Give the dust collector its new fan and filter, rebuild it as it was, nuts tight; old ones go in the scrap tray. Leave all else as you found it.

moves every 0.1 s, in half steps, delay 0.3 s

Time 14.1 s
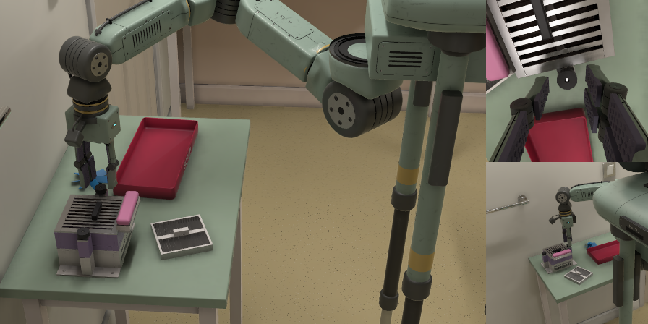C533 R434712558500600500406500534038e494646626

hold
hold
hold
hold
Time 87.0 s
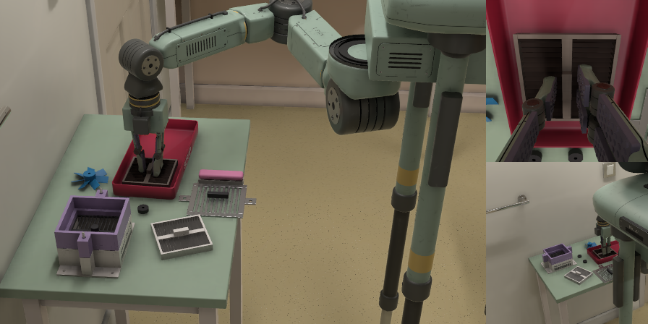C533 R451732602500600500599500488021e527669652

R499448486
R497442462500500500503e479464489
R493446428500498500500e456466480
R491454393e432468467
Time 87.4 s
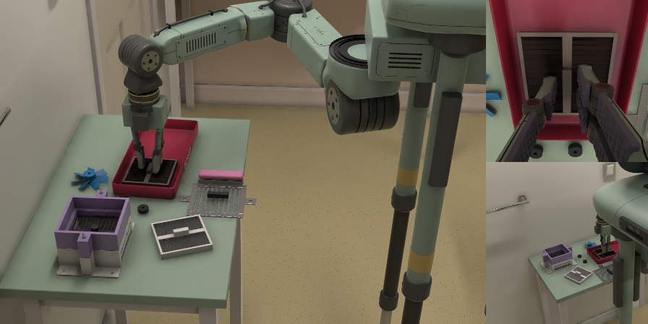C533 R451728602500600500599500488021e527668651

R487466371500496500500e415476455
R488470365500496500500e408474442
R487470361500496500500e408470434
R487470363e410472425
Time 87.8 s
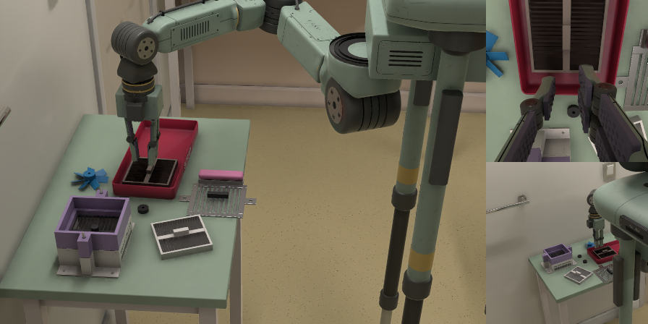C533 R450716585500600500599500489024e514660645

R487476371498496500500e418480423
R488484384e428488425
R492500409e447496441
R496518441e466504461
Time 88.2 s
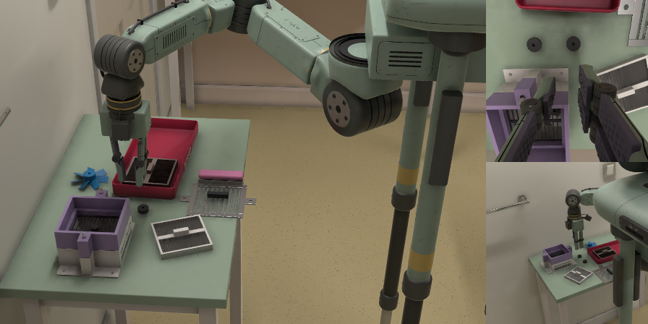C533 R447711560500600501600500491024e499655634

R498522474
hold
hold
R500500500500498500500
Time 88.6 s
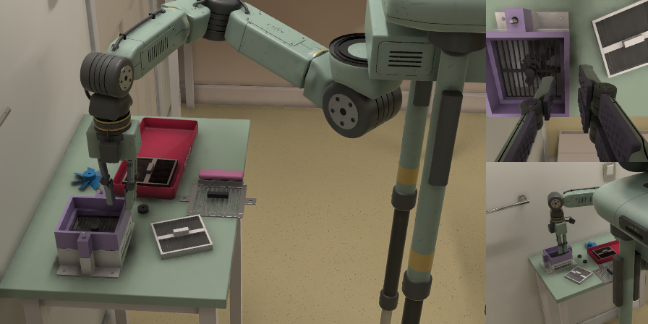C533 R446710541500600500600500492024e487653621

R500500500
hold
R499506502
R500520502
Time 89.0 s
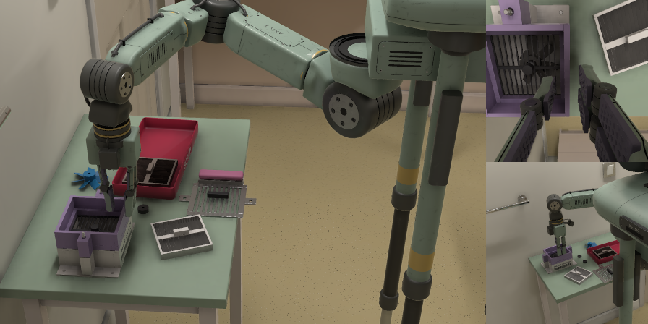C533 R446712540500600500600500493024e486654620

R500530502
R500532500
R500528500
R500520500500500500476
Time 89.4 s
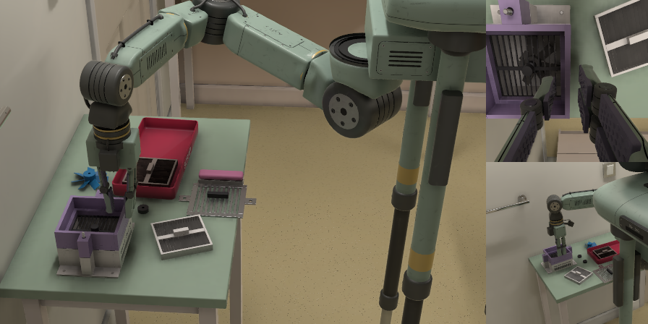C533 R445714540500600500600500493024e486655620

R500510500
R500504500
hold
hold
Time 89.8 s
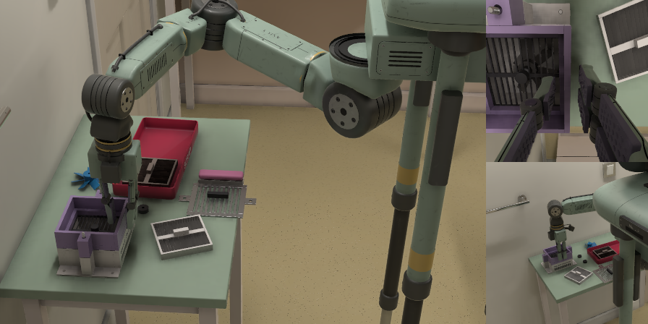C533 R445720540500600500600500493022e486659621

hold
hold
hold
hold
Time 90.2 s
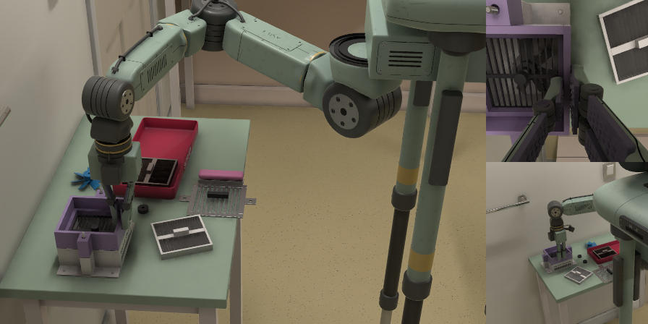C533 R446720540500600500600500493006e486659621

R500490500
R500476500
R500460500e506474501
R500450500
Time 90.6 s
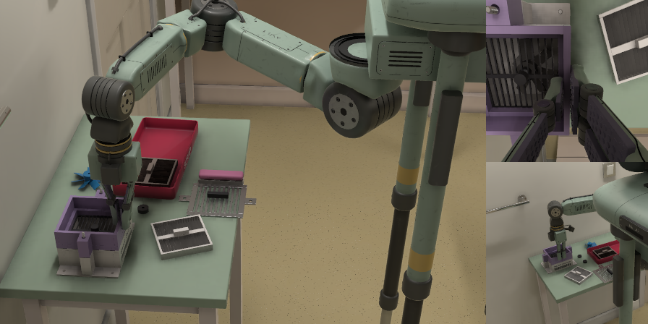C533 R446720540500600500600500493006e486659621

R500446500
R500446500
R510450498500480500500
R525460494500452500500e505490503
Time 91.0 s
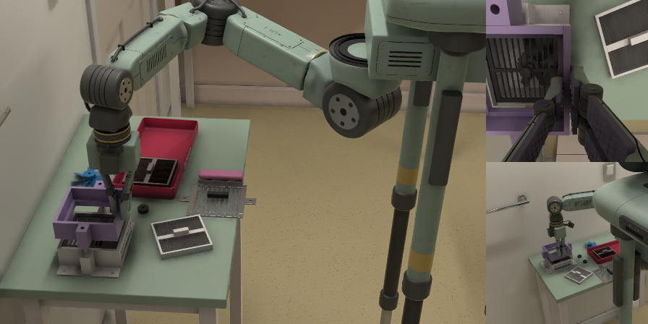C533 R446713540500600500600500493006e486655620

R545478489500422502500e504504507
R556496486500400502500e499520506
R562510483500388500500e495532505
R564518482500384498500e495532503
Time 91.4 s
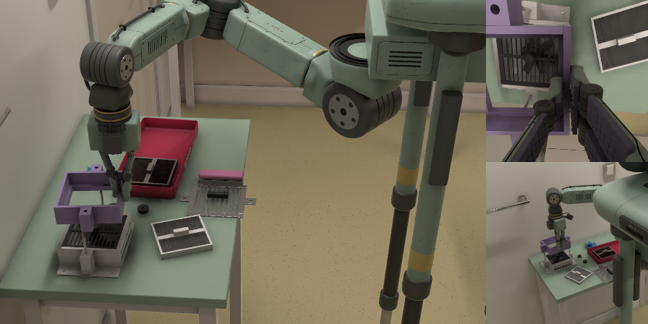C533 R448703539500600500600500508006e487652620

R564528482500384500500e492540502
R562538483500386500500e490548500
R558562484500392500500e489558498
R551586488500406500500e494562501
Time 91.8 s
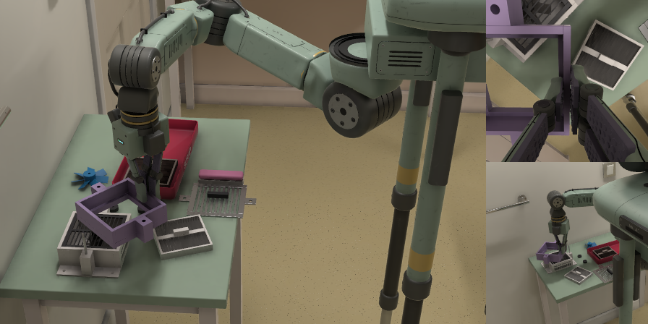C533 R460704536500600500566500575006e487657622

R537592491500434500500e497562503
R519580495500466500500e499550504
R508560498498486500500e501530506
R502540500
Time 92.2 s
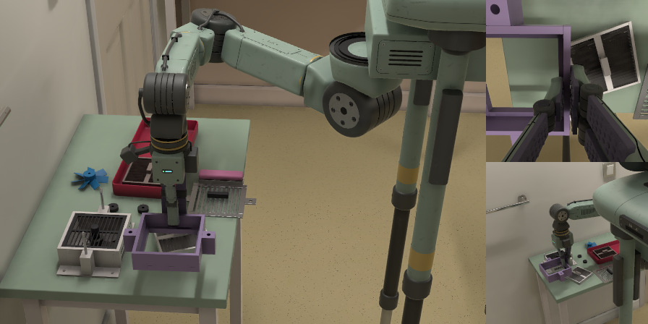C533 R472717533500600501497499600006e485668622

R498518500
R500506500
hold
hold
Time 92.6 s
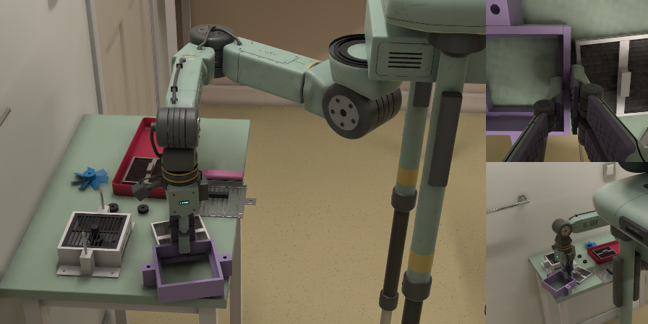C533 R474731532499600500481500598006e485676622

R500502500500500500511
hold
R500500500
hold
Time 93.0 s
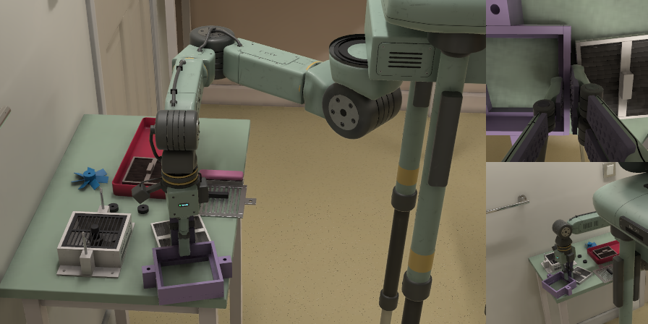C533 R474731532500600500481500598006e485676622

hold
R500498500
R500490500
R500470500
R496450501500508500500
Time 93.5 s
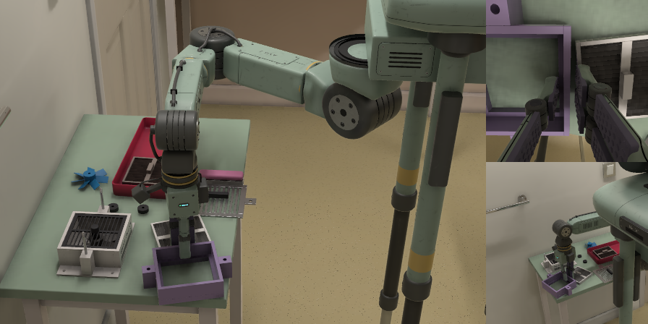C533 R474731532500600500481500598017e485676622

R481446505500532500500
R463452507500560500512e499468496
R437464511500586500500e501464498
R419474515500598500500e499470494
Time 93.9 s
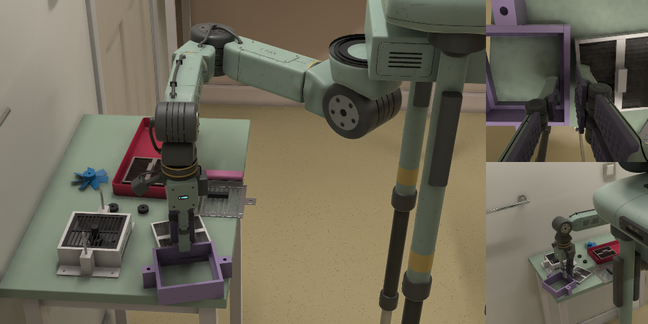C533 R474724533500600500485500599017e485672622

R410482518500604500500e499476496
R408484518500604500500e496476493
R408490518500604500500e493484487
R408492518500600500500e489482482
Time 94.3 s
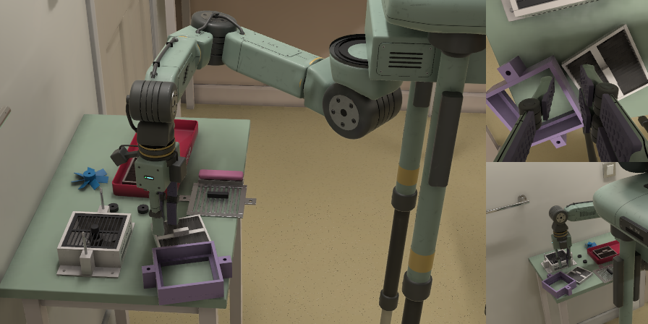C533 R463718535500600500536500593029e485668622

R414500517500596502500
R423508515500588502500
R449520508500570502500
R472524505500544502500
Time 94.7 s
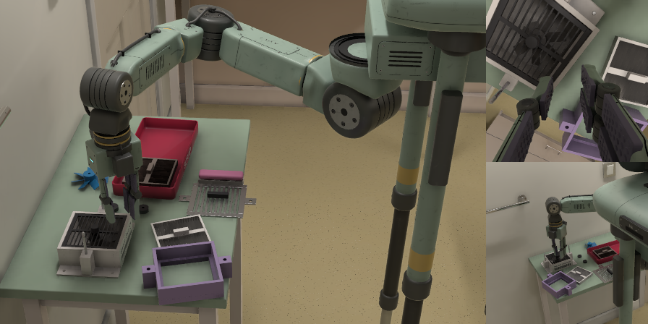C533 R441715539501600500593499537029e483663618

R490516502500522502500
hold
hold
hold
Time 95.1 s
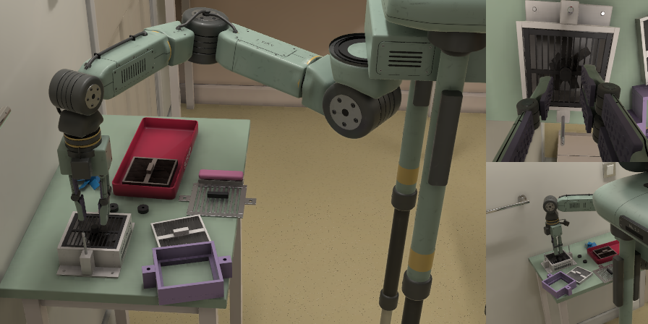C533 R432718541500600500600500494029e481665616

R500510500500500500500e500498500
R502520500e500500500
R502526500
R502524500
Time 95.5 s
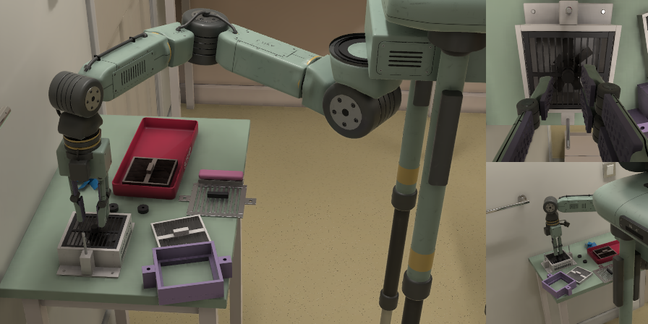C533 R432719541500600500600500493029e481665616

R500520500
R500514500500500500479
hold
hold
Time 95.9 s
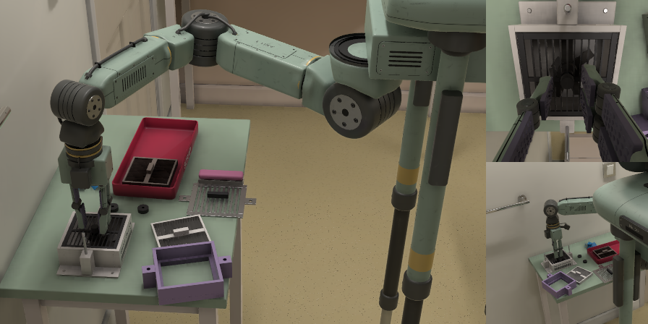C533 R432723541500600500600500493029e481666616

hold
hold
hold
hold
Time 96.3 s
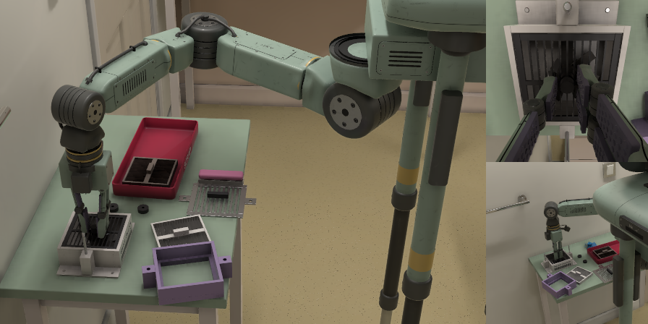C533 R432725541500600500600500493016e481667617

R500500500500500500495
R500498500
R500486500
R500468502
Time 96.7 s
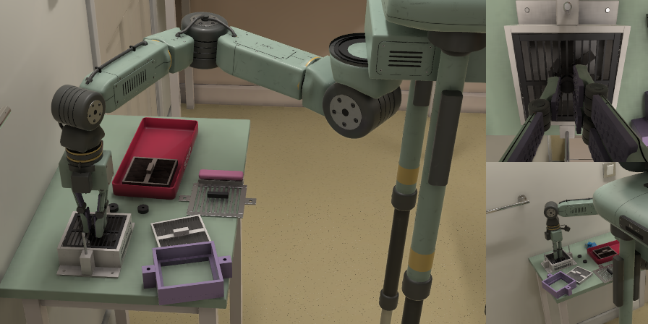C533 R432725541500600500600500493012e481667617

R506440507
R512420516e513458509
R525422535e527458528
R540444556e543474549
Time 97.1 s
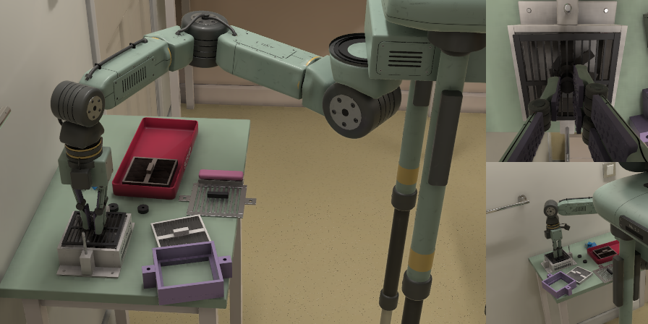C533 R432721541500600500600500493012e482664617

R559482582e566496577
R574510599e583510589
R580524608e596520590
R580528610e608526587
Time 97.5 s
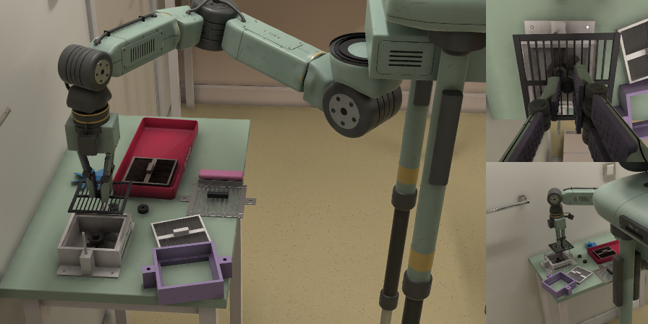C533 R438707549499600500600501493012e491658627

R581530612e619532582
R581530612e624530569
R581530612e634528560
R582528610
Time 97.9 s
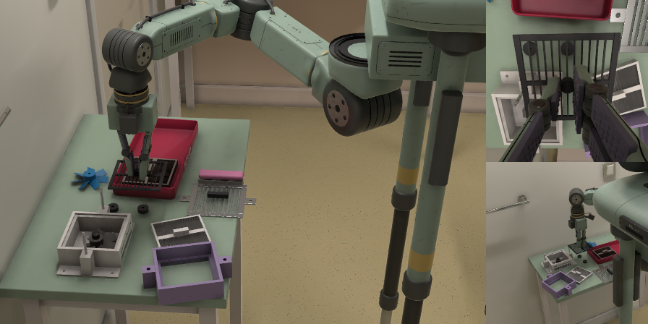C533 R453711569499600500600501493012e507662641

R580528610
R580532610e645536522
R577540607
R570548594
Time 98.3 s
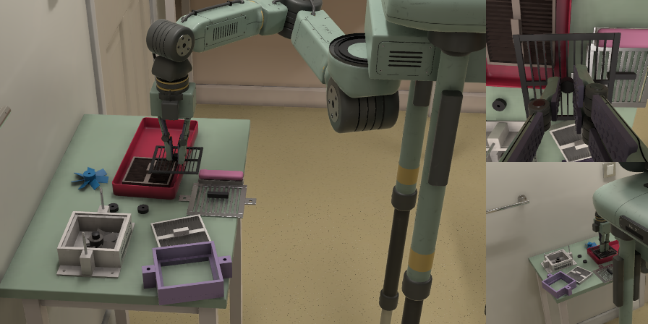C533 R469716591499600499600501493012e534668654

R549558564e589534493
R525564537e552526494
R510554516e524522496
R503534503
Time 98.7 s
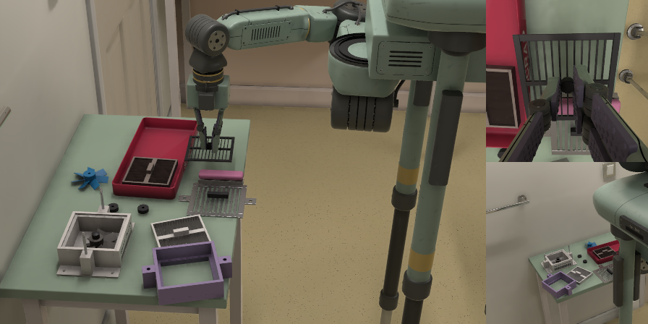C533 R485724613499600499600501493012e563677656

R500516500
hold
hold
R500500500
